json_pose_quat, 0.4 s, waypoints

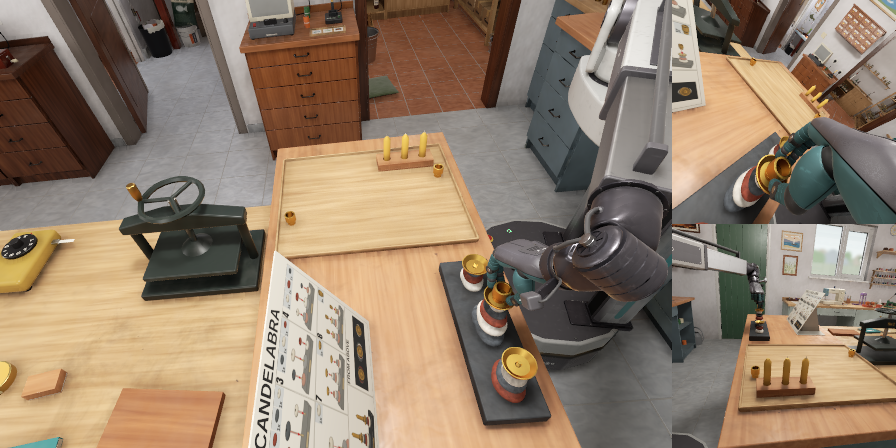R 395 586 965, 1 1 -100, 46 -89 0, 24, tips 14 28 122, 24 68 123, 6 65 122, -8 28 65, -17 31 57. Base. Camera 580 977 1532, 17 -67 -72, -98 -15 -9
{"arm": {"position": [0.395, 0.586, 0.965], "rotation": [0.003, -0.972, -0.237, -0.004], "gripper": 0.024, "thumb": [0.014, 0.028, 0.122], "index": [0.024, 0.068, 0.123], "middle": [0.006, 0.065, 0.122], "ring": [-0.008, 0.028, 0.065], "little": [-0.017, 0.031, 0.057]}, "base": [0.000, 0.000, 0.000]}

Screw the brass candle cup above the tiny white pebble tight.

{"arm": {"position": [0.396, 0.586, 0.965], "rotation": [0.002, -0.860, -0.511, -0.002], "gripper": 0.037, "thumb": [0.015, 0.019, 0.122], "index": [0.024, 0.075, 0.123], "middle": [0.007, 0.074, 0.122], "ring": [-0.008, 0.028, 0.068], "little": [-0.016, 0.031, 0.058]}}
